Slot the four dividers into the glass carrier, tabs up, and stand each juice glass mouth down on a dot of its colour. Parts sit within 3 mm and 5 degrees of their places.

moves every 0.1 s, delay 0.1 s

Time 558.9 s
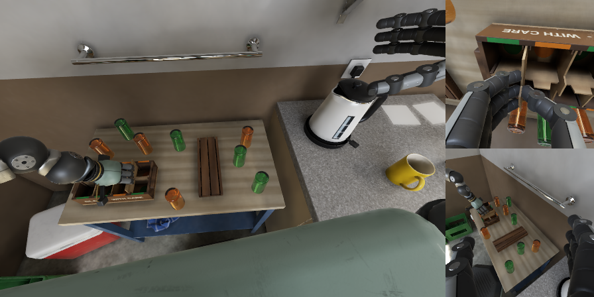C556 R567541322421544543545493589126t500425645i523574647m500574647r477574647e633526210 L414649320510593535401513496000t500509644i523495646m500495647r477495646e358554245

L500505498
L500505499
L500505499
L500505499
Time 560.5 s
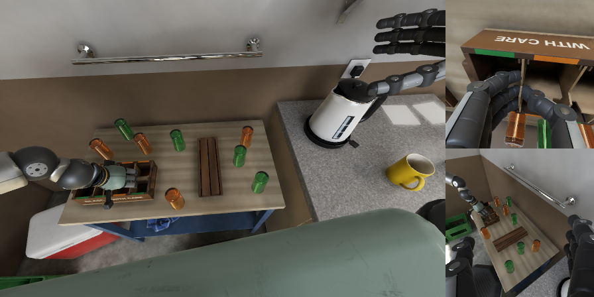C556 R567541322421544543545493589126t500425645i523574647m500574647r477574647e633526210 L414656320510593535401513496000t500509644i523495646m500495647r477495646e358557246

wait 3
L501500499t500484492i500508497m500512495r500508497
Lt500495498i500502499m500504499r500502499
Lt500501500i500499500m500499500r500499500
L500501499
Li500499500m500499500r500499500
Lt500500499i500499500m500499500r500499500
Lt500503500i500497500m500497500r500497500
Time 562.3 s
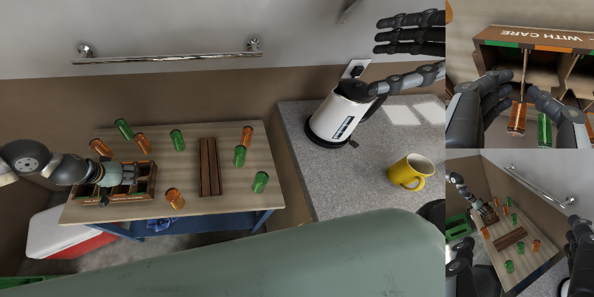C556 R567541321421544543545493589126t500425645i523574647m500574647r477574647e633526210 L414646320510593536401513496026t500523645i523479646m500479646r477479646e358554244

L478471518500504501500t500513500i500488500m500488500r500488500
L467480527500506502500t500513500i500488500m500488500r500488500
L462487532500507502500t500513500i500488500m500488500r500488500
L461493532500508502500t500509500m500491500r500491500e501495510
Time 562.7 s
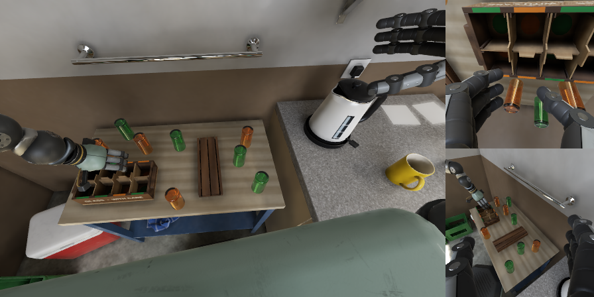C556 R567541322421544543545493589126t500425645i523574647m500574647r477574647e633526210 L402637330511593534401511504053t500537645i523465646m500466646r477466646e357551244

L461495532501508502500t500505500e503495512
L461497532501508502500e504496516
L461499532501508503500e505497520
L462502532501508503500
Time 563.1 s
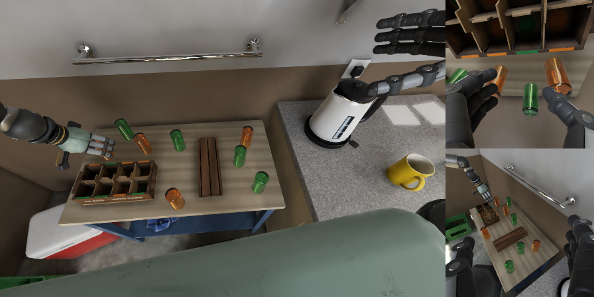C556 R567541321421544543545493589126t500425645i523574647m500574647r477574647e633526210 L385636344513593534402508516063t500542645i523461646m500461646r477460646e359549251

L463506531501507502500
L467509527501506502500
L476512518500504502500
L487510509500502502500
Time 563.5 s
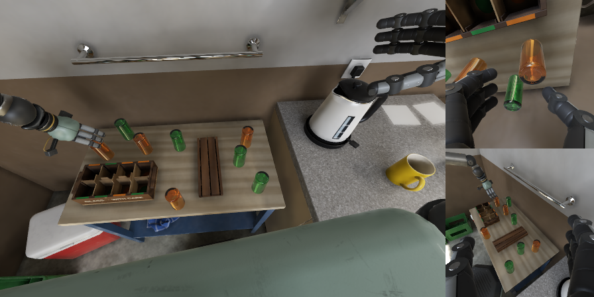C556 R567541321421544543545493589126t500425645i523574647m500574647r477574647e633526209 L371640356514594533404505526063t500542645i523460646m500461646r477460646e363550261

L496505503
hold
hold
hold
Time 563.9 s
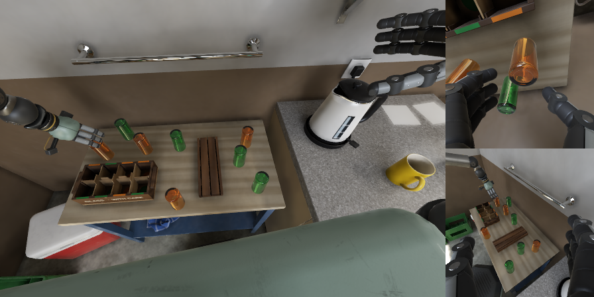C556 R567540321421544543545493589126t500425645i523574647m500574647r477574647e633526209 L370641357513594533404504526063t500542645i523460646m500461646r477460646e364551262

L500499499
L500500499t500498500i500502500m500502500r500502500
L499508500t500495500i500505500m500505500r500505500
L498516501501500500500
L498519500t500495500i500505500m500505500r500505500
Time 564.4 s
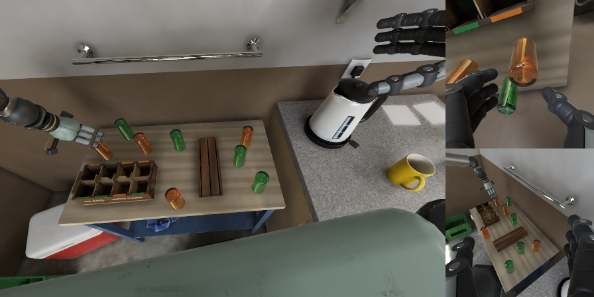C556 R567541321421544543545493589126t500425645i523574647m500574647r477574647e633526209 L369644357513594533404504526059t500539645i523463646m500463646r477463646e364552263

L499517500t500495500i500505500m500505500r500505500
L500512499t500495500i500505500m500505500r500505500
L500506499t500495500i500505500m500505500r500505500
L500501499t500495500i500505500m500505500r500505500
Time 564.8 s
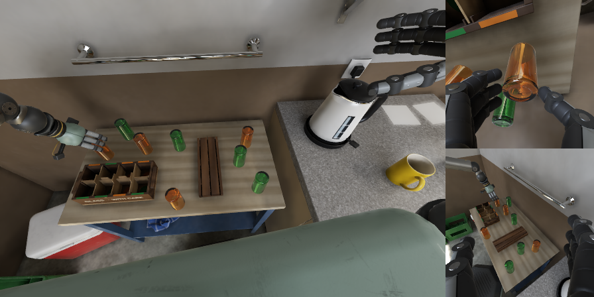C556 R567541321421544543545493589126t500425645i523574647m500574647r477574647e633526209 L369650357513593533404504526049t500534645i523468646m500468647r477468646e365555264

Lt500501500i500505500m500500501r500505500
Lt500501500i500505500m500499500r500505500
Li500505500r500505500
L500500499i500505500m500500499r500505500
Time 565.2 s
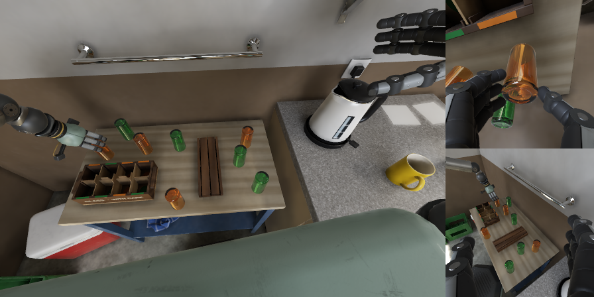C556 R567541321421544543545493589126t500425645i523574647m500574647r477574647e633526209 L369650357513593533404504526049t500535645i523474646m500468647r477474646e365555264

Li500505500r500504500
Li500499500r500504500
Li500499500r500504500
Lr500504500
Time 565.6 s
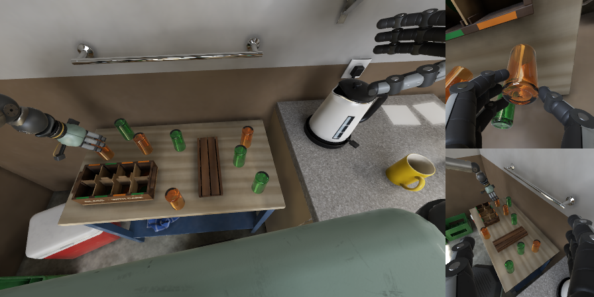C556 R567541321421544543545493589126t500425645i523574647m500574647r477574647e633526209 L369651357513593533404504526049t500535645i523477647m500468646r477478646e365555264

Lr500504500
Lr500505500
Lt500495499i500502499m500502500r500501499
Lt500486497i500507498m500506499r500505498
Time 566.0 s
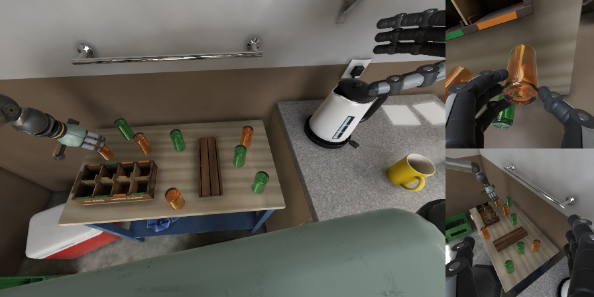C556 R567541321421544543545493589126t500425645i523574647m500574647r477574647e633526209 L369651357513593533404504526049t500535645i523476647m500468646r477482647e365555264

Lt500478494i500511497m500510498r500508496
Lt500479494m500511498r500510496
Lt500479494i500511497m500513498r500512496
hold
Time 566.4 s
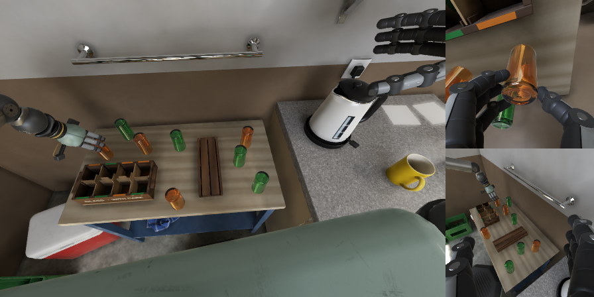C556 R567541321421544543545493589126t500425645i523574647m500574647r477574647e633526209 L369651357513593533404504526045t500531644i523478646m500469646r477482646e365555264

hold
L501499499t500485497i500508498m500509498r500508498
Lt500486497
hold
Li500507499
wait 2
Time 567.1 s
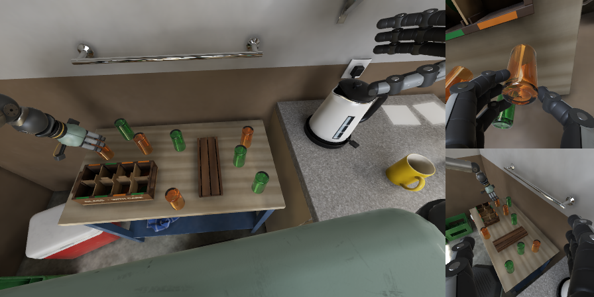C556 R567541321421544543545493589126t500425645i523574647m500574647r477574647e633526209 L369650357513593533404504526045t500532645i523478646m500469646r477482646e365555264

L500485499
L501470497500501500500
L502460488500506500500t500484496i500508497e492480487
L502458475500512500500
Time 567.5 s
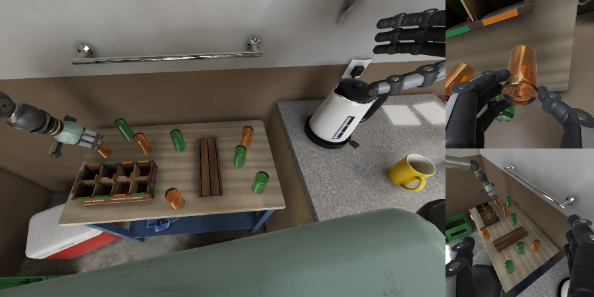C556 R567541321421544543545493589126t500425645i523574647m500574647r477574647e633526209 L369643356513593533404504528045t500532645i523478647m500469646r477482646e363550260

L502462465500516499500t500482495i500509497m500510498r500509497
L503469458500518499500t500480494i500510497m500511498r500510497
L504476455500518500500t500479494m500512498
L505483455500517500500
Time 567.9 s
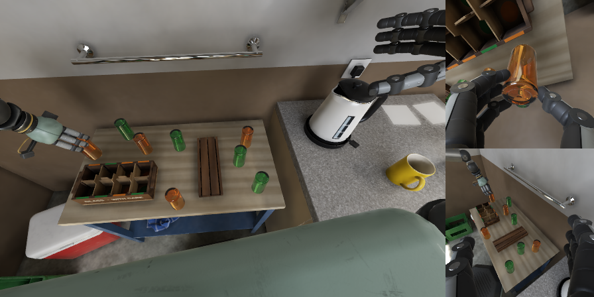C556 R567540321421544543545493589126t500425645i523574647m500574647r477574647e633526209 L371628341521593530413504549045t500532644i523478646m500469646r477483646e358545245

L504495464499514499500m500512497
L503505475499510499500
L502506488
hold
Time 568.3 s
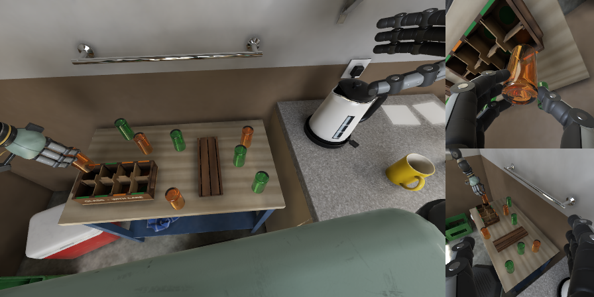C556 R567540322421544543545493589126t500425645i523574647m500574647r477574647e633526210 L372627328526593525423504564045t500532644i523478646m500469647r477483646e356547237

hold
hold
L500509499499500500500
L499521499498500499500
